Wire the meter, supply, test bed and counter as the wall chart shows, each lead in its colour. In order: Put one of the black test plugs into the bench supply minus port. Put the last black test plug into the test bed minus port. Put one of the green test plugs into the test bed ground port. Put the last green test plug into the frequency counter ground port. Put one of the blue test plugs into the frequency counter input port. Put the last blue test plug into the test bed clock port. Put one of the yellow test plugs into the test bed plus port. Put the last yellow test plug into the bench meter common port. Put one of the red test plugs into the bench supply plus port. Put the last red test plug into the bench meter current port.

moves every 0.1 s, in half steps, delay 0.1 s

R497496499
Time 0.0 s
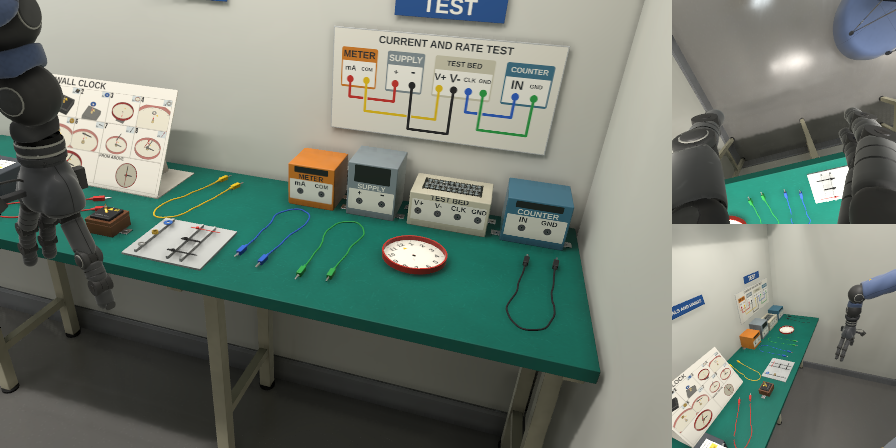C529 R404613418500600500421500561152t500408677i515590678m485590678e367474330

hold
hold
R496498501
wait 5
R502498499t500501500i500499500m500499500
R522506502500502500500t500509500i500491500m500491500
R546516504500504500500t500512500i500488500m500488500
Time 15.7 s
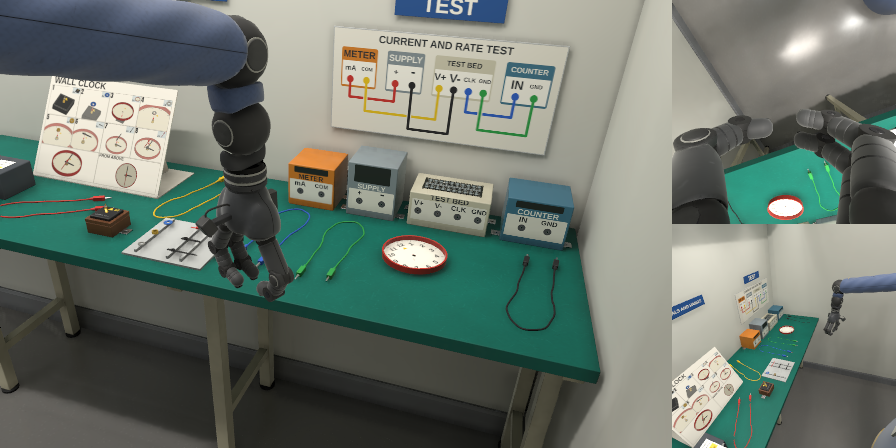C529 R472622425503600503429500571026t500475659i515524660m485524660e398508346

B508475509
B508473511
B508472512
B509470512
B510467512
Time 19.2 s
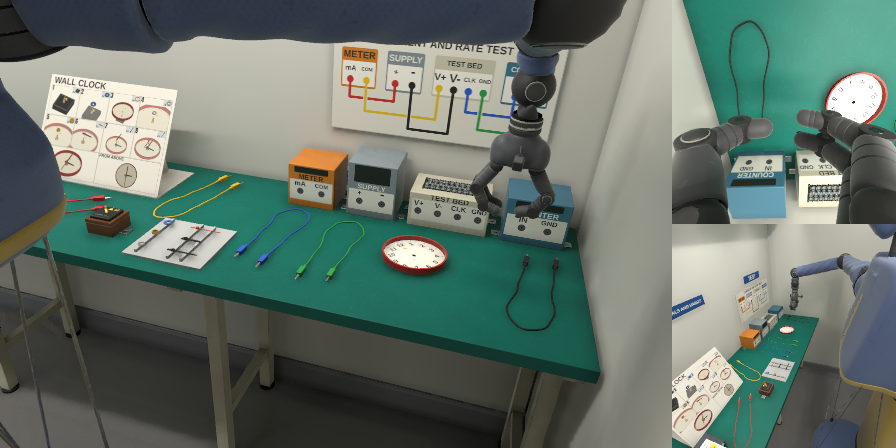C529 R594622498502600504408500539026t500475659i515524660m485524660e557508397

B507475510
B506477509
B506480508
B506482507
B505485506
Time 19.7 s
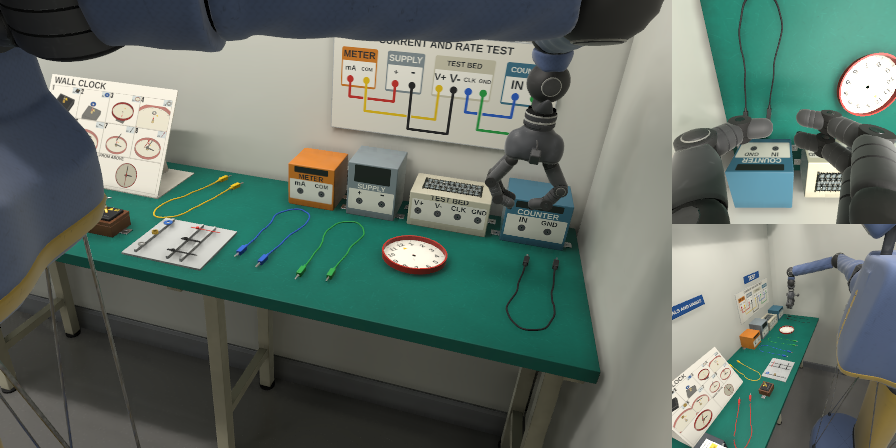C529 R603622506502600504407500536026t500475659i515524660m485524660e567508403

B504487505
B503489504
B502491503
B501494503
B501496502
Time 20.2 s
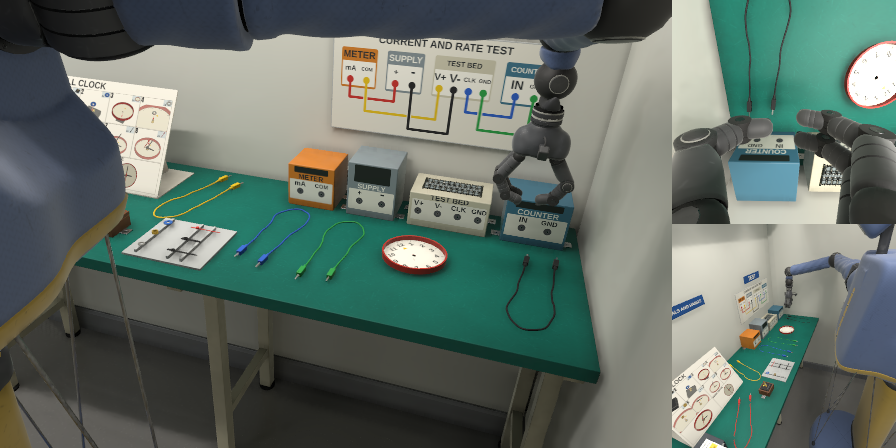C529 R608622511502600504406500534026t500475659i515524660m485524660e575508407

hold
hold
hold
hold
hold
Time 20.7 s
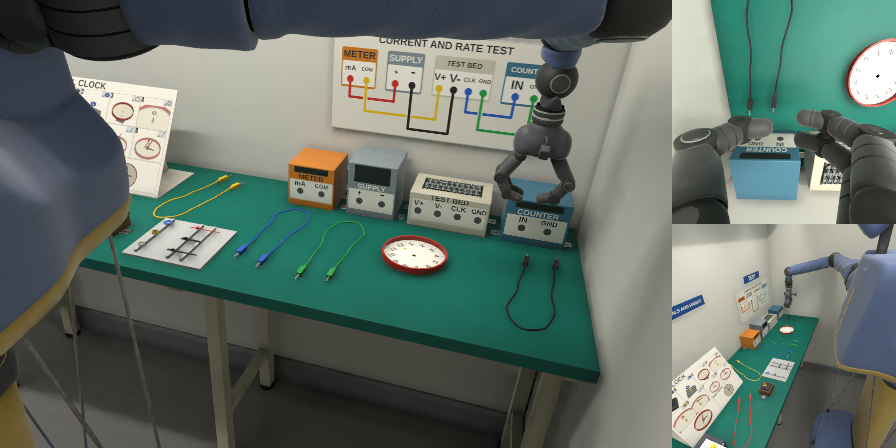C529 R608622512502600504406500534026t500475659i515524660m485524660e575508408

R504514499
R508534499
R515556499
R519566499500502500500
R519568499
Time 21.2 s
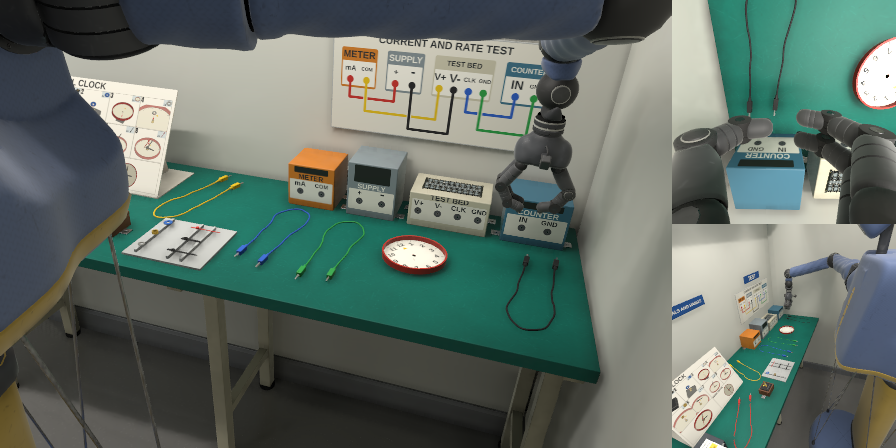C529 R611631512501600503406500534026t500475659i515524660m485524660e575510412

R515560499502502499500
R512550498
R510536498
R506520498
hold
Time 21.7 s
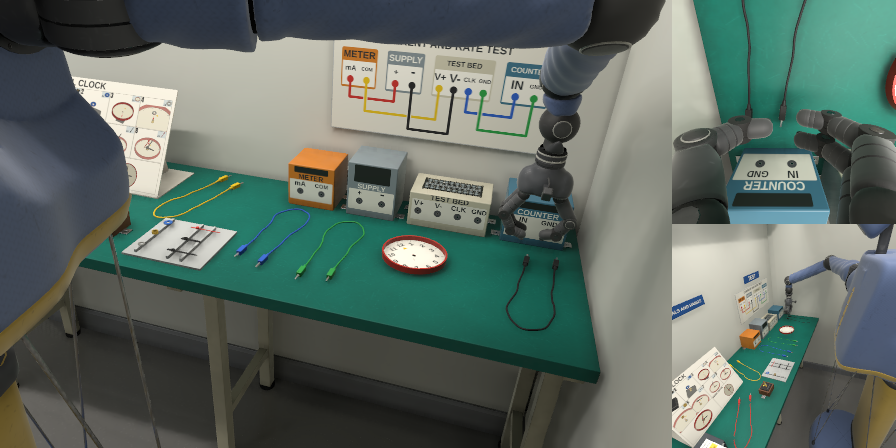C529 R615645512501600504406500535026t500475659i515524660m485524660e575513417

hold
hold
hold
hold
R496512500500502500500t500502499i500499499m500499499
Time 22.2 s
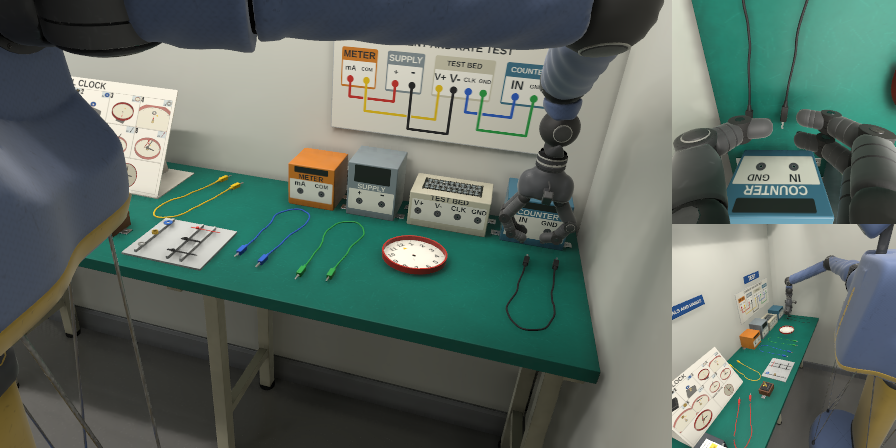C529 R615646512501600504406500535026t500475659i515524660m485524660e575513417

R496530500500506500500t500504498i500497499m500497499
R494546502500508500500t500501500i500499500m500499500
R496550501501506497500t500502499i500498499m500498499
R496548501501504497500t500499501i500500501m500500501
R496540500502504499500
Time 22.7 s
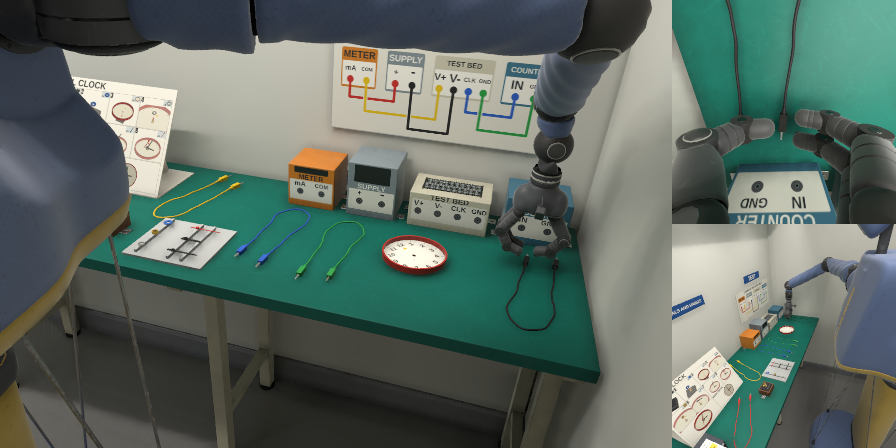C529 R615657513502600504408500539021t500478658i515522659m485522659e574516421

R495532498
R497522497
R499508498
hold
Rt500504500i500497501m500496500
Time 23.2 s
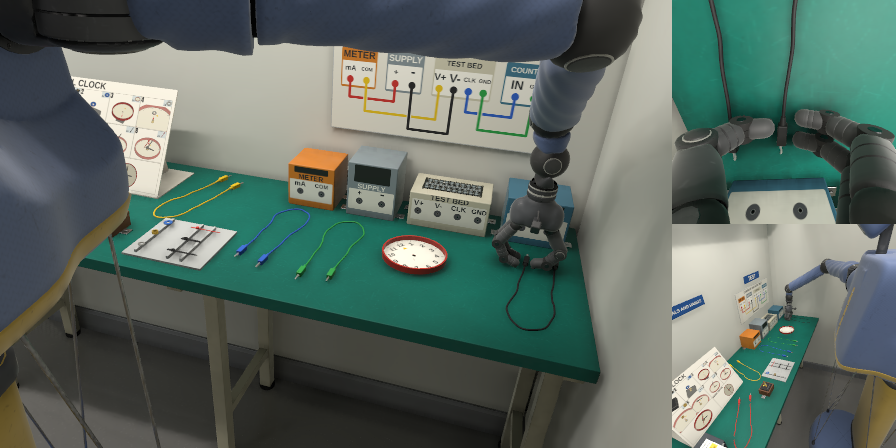C529 R615663513502600504409500541022t500477658i515522660m485522660e574519423

R497500499t500505500i500496501m500495500
Ri500496501m500495500
Rt500503500i500496501m500495500
Rt500503500i500495501m500495500
R499500498t500503500m500495500
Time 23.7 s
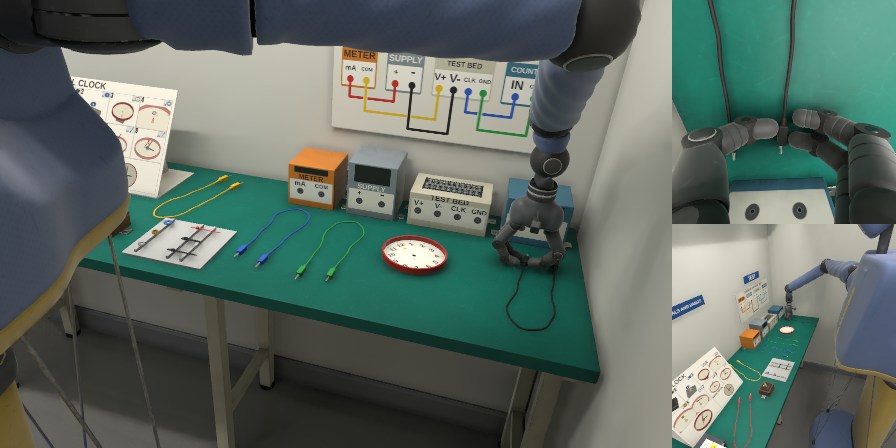C529 R614663513502600504409500541012t500482659i515518660m485515660e574519424

Rt500503500i500495501m500495500
Rt500498500i500495501m500500499
Ri500495500m500501499
Ri500495500
Ri500495500
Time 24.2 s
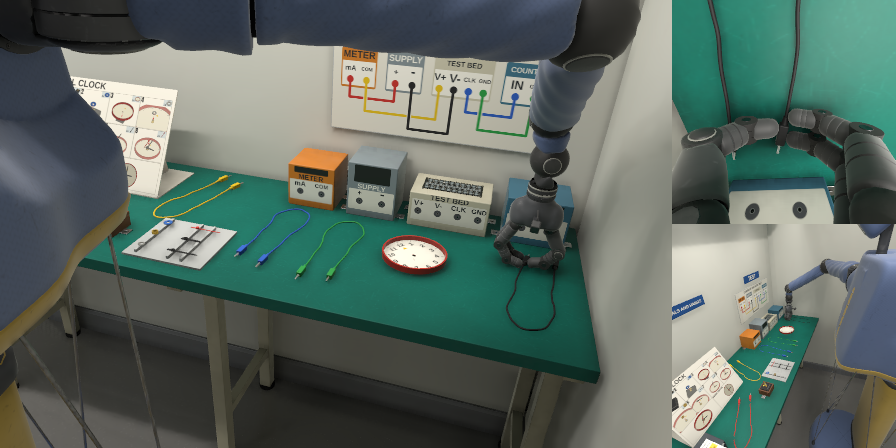C529 R614663513502600504409500541009t500482658i515513660m485514660e574519424

hold
Ri500496500
Ri500499500
Rt500508496i500495497m500494497
Rt500515491i500490494m500488493
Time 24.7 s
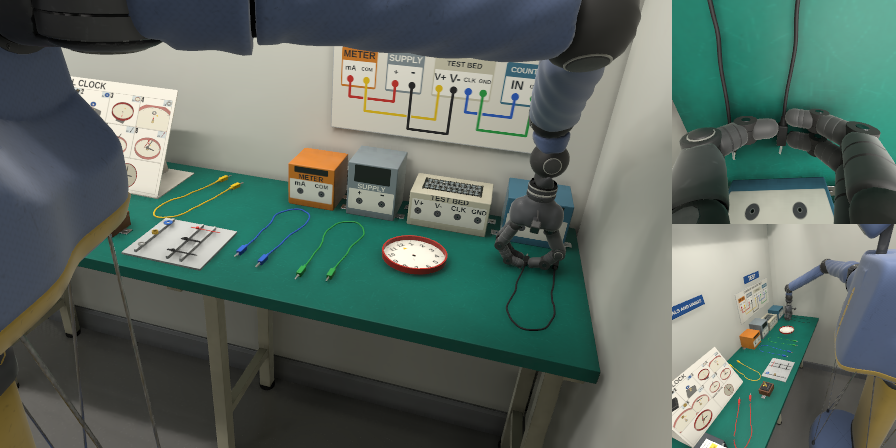C529 R615664513502600504409500541007t500482658i515511659m485514660e574519424

Rt500521487i500485491m500483490
Ri500485492
Rm500484492
Ri500485492
Rt500519488
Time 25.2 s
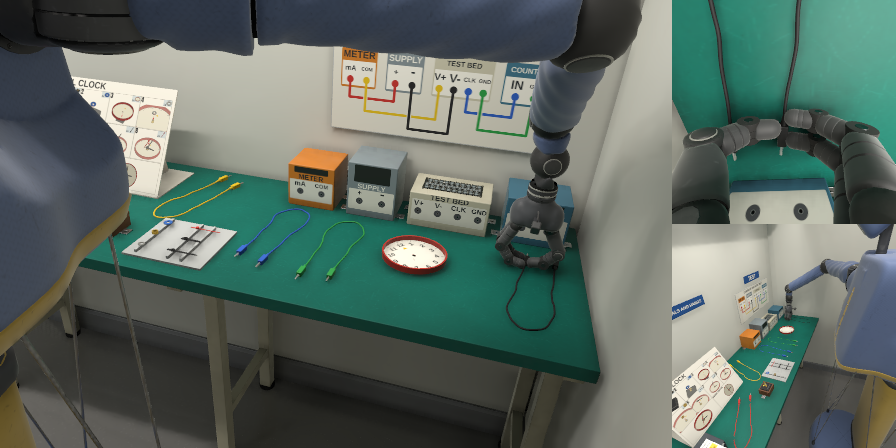C529 R615664513502600504409500541004t500485657i515510658m485513659e574519424

Ri500485492
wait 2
R495474498
R493450498
R481424501
R466408500
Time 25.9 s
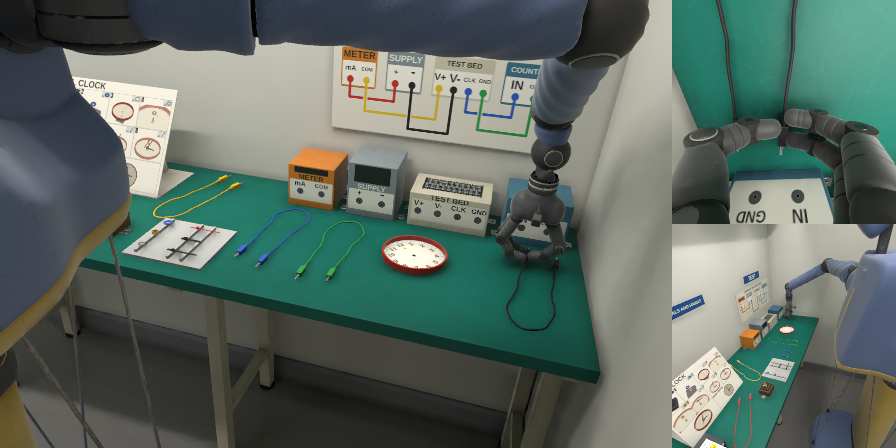C529 R613655513502600505409500541004t500485658i515510659m485513659e574517419

R449394502500498500500
R439386504
R432382502501496502500
R430380503505496502500
R428382502512498504500
